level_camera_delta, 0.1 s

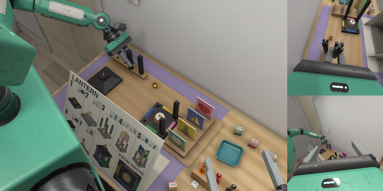R 165 562 197, -11 7 99, 99 -1 12, 110. L -95 918 759, 54 68 -49, -66 0 -75, 15. Camera 1035, -4 84 54, 100 5 0

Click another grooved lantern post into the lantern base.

R500500500 L513483454500499500485
